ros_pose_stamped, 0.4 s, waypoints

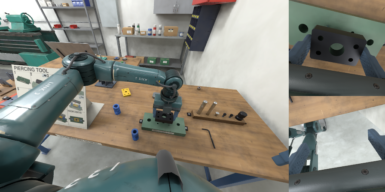R 256 -395 168, 0 0 -100, 0 -100 0, 110. L 416 -30 82, -1 0 -100, -1 -100 0, 86. Base. Head 10 42. Camera 112 15 475, 73 13 -66, 18 -98 0
right_pose: {position: {x: 0.2563, y: -0.3948, z: 0.1682}, orientation: {x: -1.000, y: 0.000, z: 0.000, w: 0.000}}
right_gripper: {position: 0.1100}
left_pose: {position: {x: 0.4162, y: -0.0300, z: 0.0815}, orientation: {x: -1.000, y: 0.005, z: 0.005, w: 0.001}}
left_gripper: {position: 0.0859}
base: {forward: 0.0000, left: 0.0000, turn_left: 0.000}
head: {pan: 0.180, tilt: 0.727}

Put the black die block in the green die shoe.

right_pose: {position: {x: 0.2559, y: -0.3948, z: 0.1683}, orientation: {x: -1.000, y: 0.000, z: 0.000, w: 0.000}}
left_pose: {position: {x: 0.4170, y: -0.0325, z: 0.0754}, orientation: {x: -1.000, y: -0.002, z: 0.002, w: 0.000}}
left_gripper: {position: 0.0750}
base: {forward: -0.0002, left: -0.0002, turn_left: 0.000}
